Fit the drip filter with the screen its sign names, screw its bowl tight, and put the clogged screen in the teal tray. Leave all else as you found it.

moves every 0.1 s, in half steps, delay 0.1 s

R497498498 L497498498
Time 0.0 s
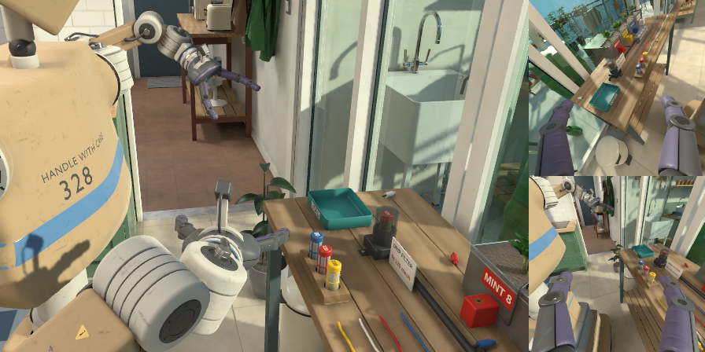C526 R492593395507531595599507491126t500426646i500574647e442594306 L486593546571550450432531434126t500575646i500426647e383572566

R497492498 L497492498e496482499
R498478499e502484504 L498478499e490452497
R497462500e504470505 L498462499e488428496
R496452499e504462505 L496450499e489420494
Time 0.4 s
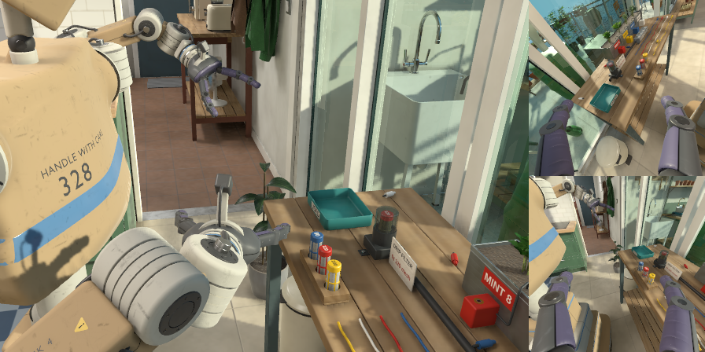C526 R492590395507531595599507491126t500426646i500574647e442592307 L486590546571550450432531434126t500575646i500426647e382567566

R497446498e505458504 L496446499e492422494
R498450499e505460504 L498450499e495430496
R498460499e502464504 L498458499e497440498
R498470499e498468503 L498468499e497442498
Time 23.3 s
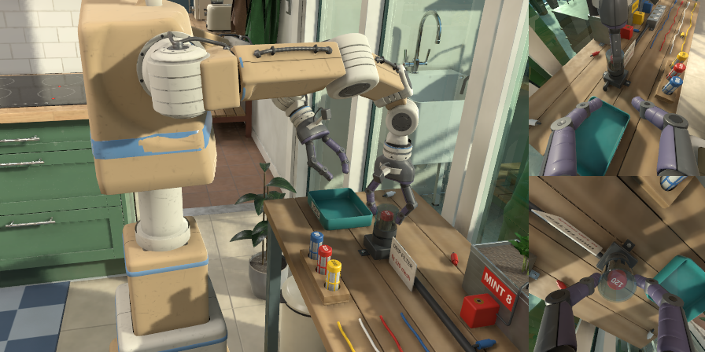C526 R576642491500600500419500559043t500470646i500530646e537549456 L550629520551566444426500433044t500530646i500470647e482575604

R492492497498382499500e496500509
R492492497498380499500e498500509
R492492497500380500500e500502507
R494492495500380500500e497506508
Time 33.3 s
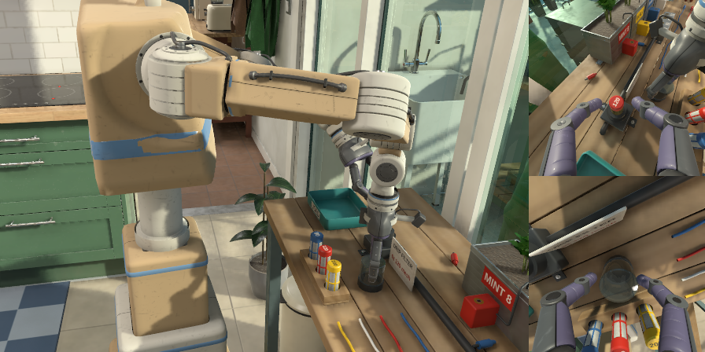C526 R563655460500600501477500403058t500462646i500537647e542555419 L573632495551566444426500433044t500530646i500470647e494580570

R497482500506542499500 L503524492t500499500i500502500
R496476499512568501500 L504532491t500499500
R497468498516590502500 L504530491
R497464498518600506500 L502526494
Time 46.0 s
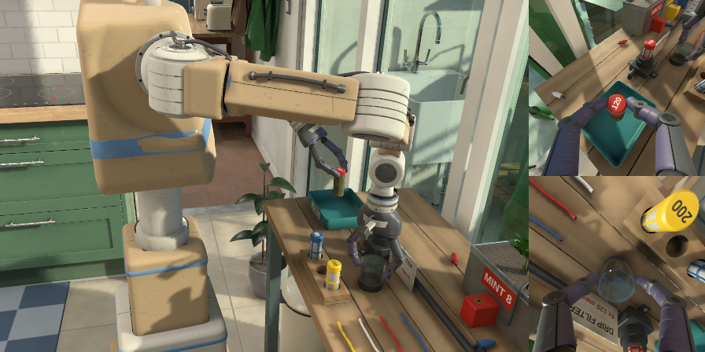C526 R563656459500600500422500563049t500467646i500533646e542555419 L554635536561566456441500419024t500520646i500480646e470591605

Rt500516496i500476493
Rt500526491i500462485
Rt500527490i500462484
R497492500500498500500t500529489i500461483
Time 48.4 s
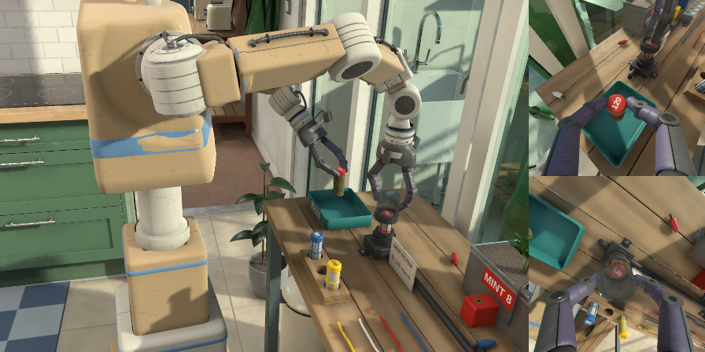C526 R576634492500600500570500428043t500470645i500530646e537541456 L554635536561566456441500419024t500520646i500480646e470591605

R497520498
R498504496500500500500
hold
hold
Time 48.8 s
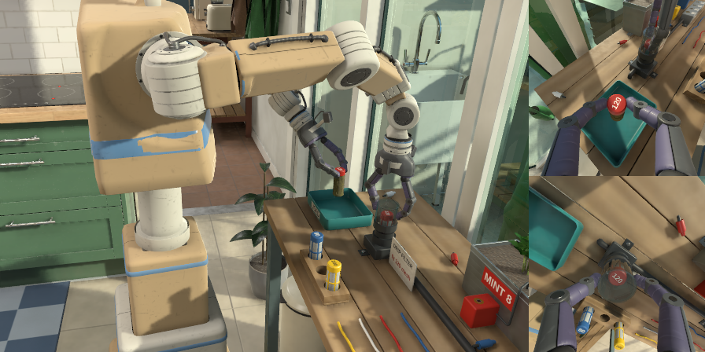C526 R576639492500600500571500430043t500470645i500530646e537544457 L554635536561566456441500419024t500520646i500480646e470591605

hold
hold
hold
R495498494
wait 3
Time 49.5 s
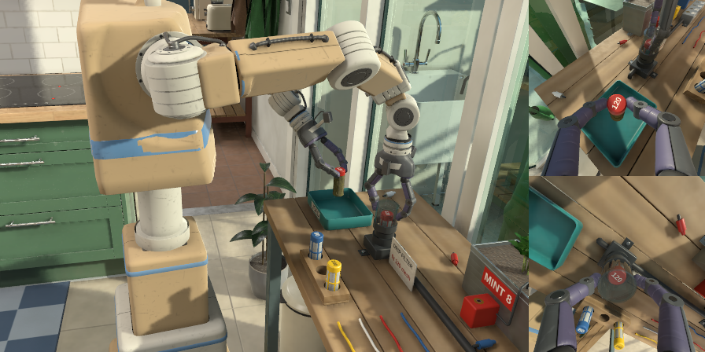C526 R576639491500600500571500430043t500470645i500530646e537544456 L554636536561566456441500419024t500520646i500480646e470591605

R497498498
R498502499
R500504500
R498504499
R497504498
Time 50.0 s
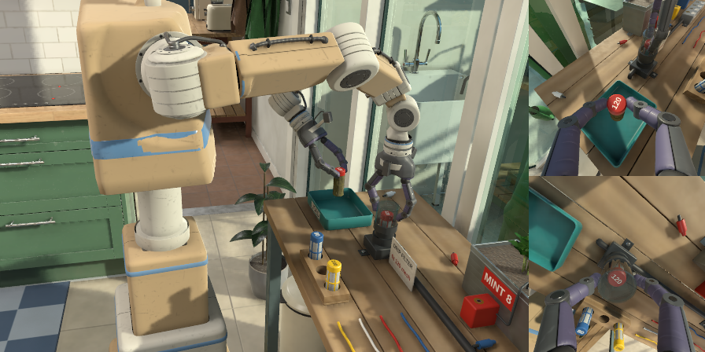C526 R576640491500600500571500430043t500470645i500530646e537545457 L554636536561566456441500419024t500520646i500480646e470591605

R495504496
R495504496
hold
hold
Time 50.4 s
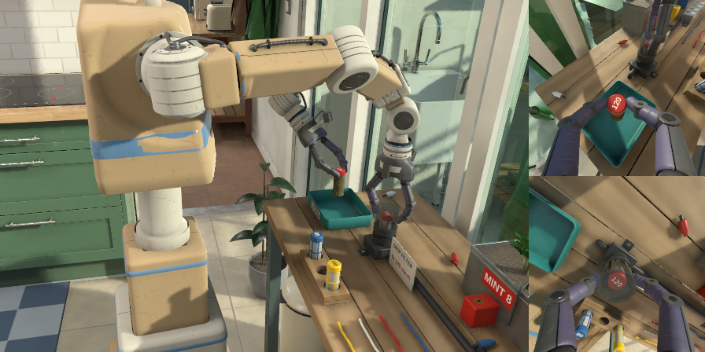C526 R576641492500600500571500430043t500470645i500530646e536547458 L554635536561566456441500419024t500520646i500480646e470591605

R498498496501550498500
R498498496501600498500e498536506
R499498494500618500500
R499498494502618501500
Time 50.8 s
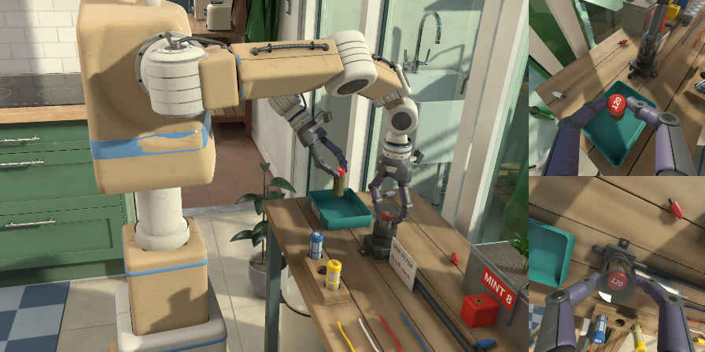C526 R576641492501600500542500409043t500470645i500530646e537549457 L554635536561566456441500419024t500520646i500480646e470591605

R498498493500620500500
R498498493500620500500e492516511
R496498492500620500500e498506503
R496498492501618498500e502504497
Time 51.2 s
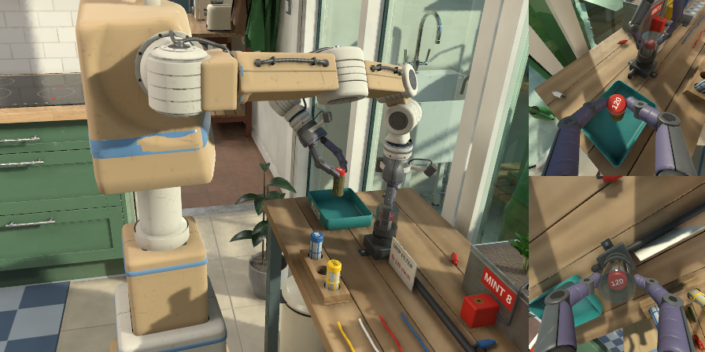C526 R576641491500600500455500411043t500470645i500530646e535554460 L554636536561566456441500419024t500520646i500480646e470591605

R496498492501620498500e502506497
R494498491500620500500e500502500
R493498492500622500500e500502500
R493498492500620500500e502502501
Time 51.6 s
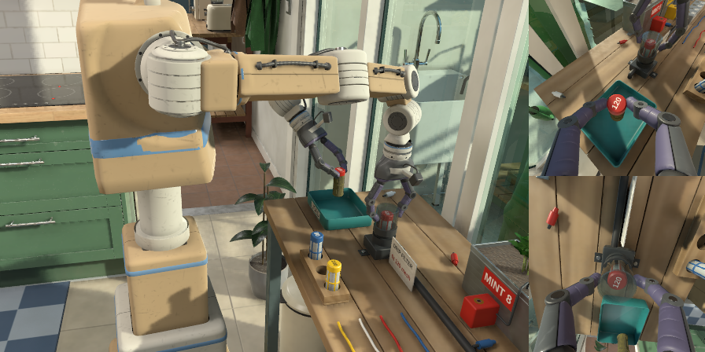C526 R576642491500600500402500478043t500470645i500530646e536554458 L554636536561566456441500419024t500520646i500480646e470591605

R493498492500620500500e499502502
R492498494500620500500e498502503
R492498494500618500500e498502506
R492498494500620500500e500502507
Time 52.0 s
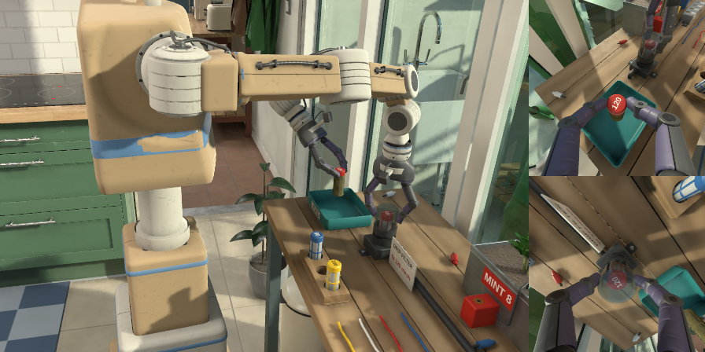C526 R576642491500600500422500563043t500470645i500530646e537554457 L554636536561566456441500419024t500520646i500480646e470591605

R492498497500618500500e496504509
R492498497500618500500e494506511
R492498497500618500500e494504511
R492498497500620500500e494504511
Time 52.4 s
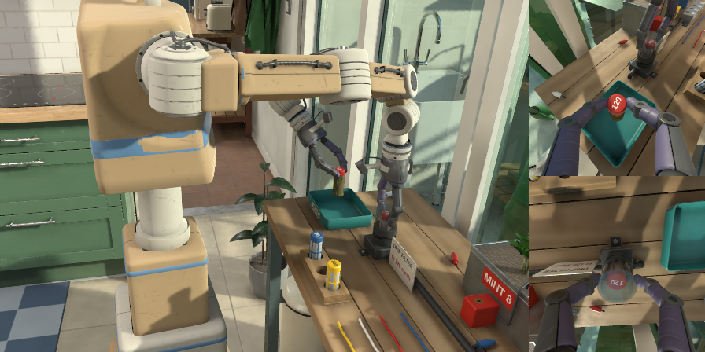C526 R576642491500600500501500600043t500470645i500530646e536554458 L554636536561566456441500419024t500520646i500480646e470591605

R494498498500620500500e492504514
R494498498500618500500e492504514
R496498499501620498500
R497498498501612498500t500521494i500469489e493510512
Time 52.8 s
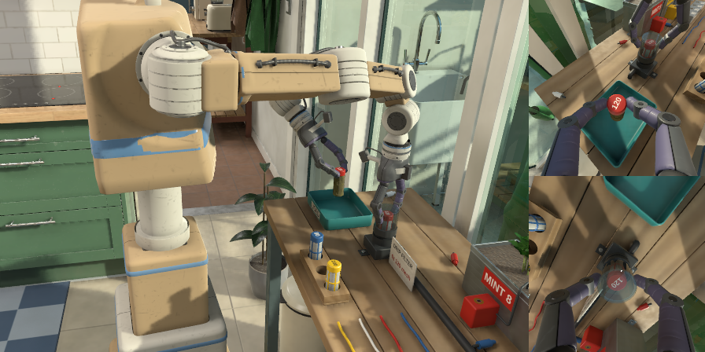C526 R576642491500600500579500562043t500470645i500530646e536554459 L554635536561566456441500419024t500520646i500480646e470591605

R496496495502568501500t500507499i500489498
R498494493500524500500t500499500i500501500
Rt500497500i500503500
R495496494501490498500t500497499i500504500
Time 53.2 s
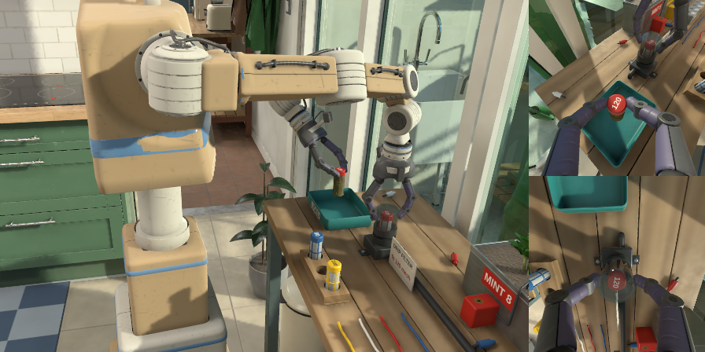C526 R576642491500600500599500513046t500468646i500531646e535555460 L554636536561566456441500419024t500520646i500480646e470591605

R495496494500450500500
R494496495500406500500
R494496495500386500500
R494498495500380500500
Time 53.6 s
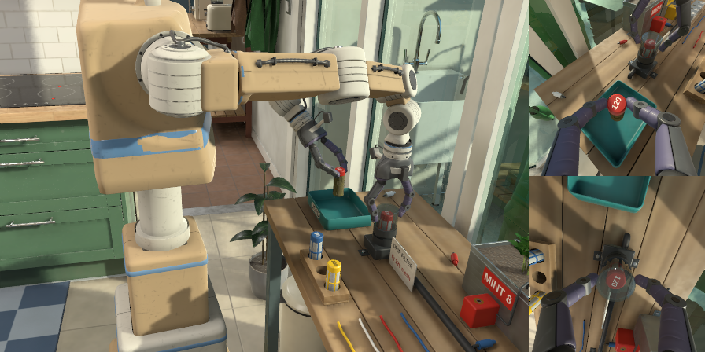C526 R576642491500600500588500547052t500465645i500534646e536553459 L554636536561566456441500419024t500520646i500480646e470591605

R494498495500380500500t500500501
R494496495500382500500
R495496496500380500500t500499501e498500506
R497498498500382500500
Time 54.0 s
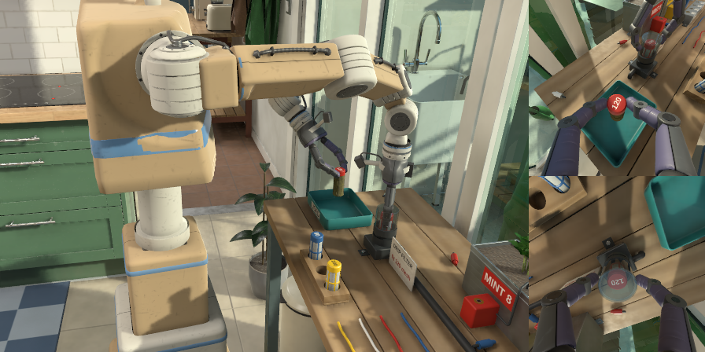C526 R576642491500600500518500598053t500465646i500534646e537549457 L554636536561566456441500419024t500520646i500480646e470591605

R495500496500382500500e498506506
R495496496500380500500e498508506
R495496496500380500500e497512508
R495496496500380500500e497506508
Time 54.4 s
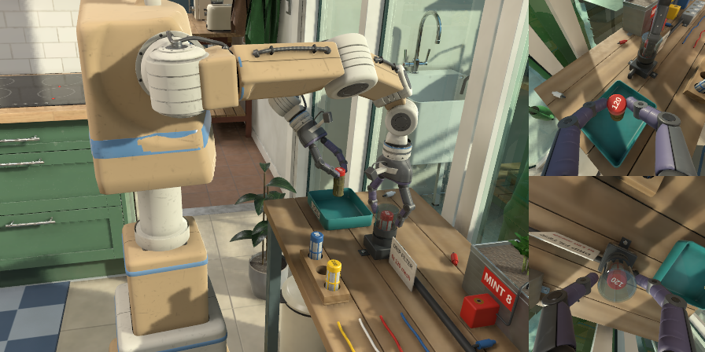C526 R576642491500600500435500576053t500464646i500534646e537549457 L554636536561566456441500419024t500520646i500480646e470591605

R495498496498380499500e496506509
R495498496498382499500
R495496496500382500500e498504506
R495496496500380500500e498510506
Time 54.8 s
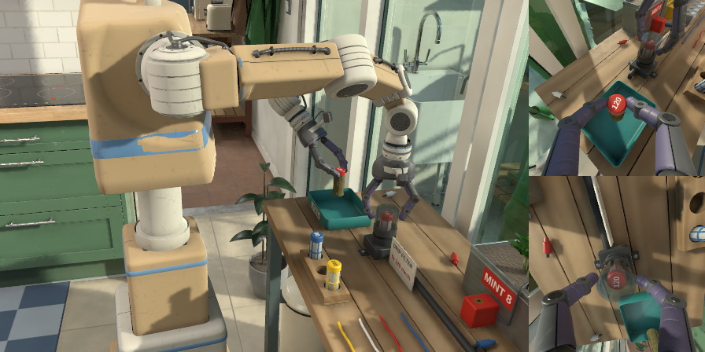C526 R576642491500600500400500497053t500464646i500534646e537549457 L554635536561566456441500419024t500520646i500480646e470591605

R495498496500382500500
R497498498500382500500e496504509
R495498496500378500500e500508507
R495498496500380500500e498506506
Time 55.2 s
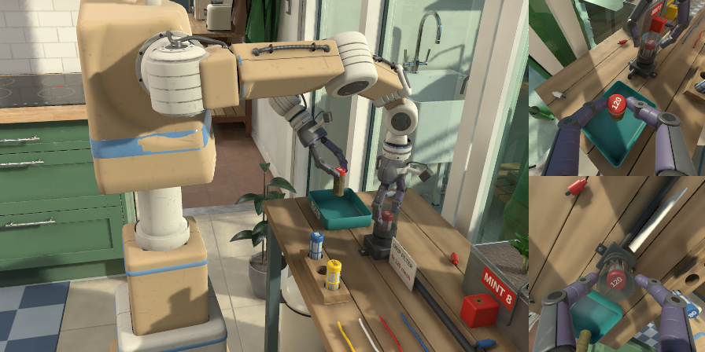C526 R576642491500600500440500420053t500464646i500534646e537549457 L554636536561566456441500419024t500520646i500480646e470591605

R496496495500382500500e498506506
R495496496500382500500e500504507
R495498496500382500500e500502507
R495498496500390500500t500505500i500495500
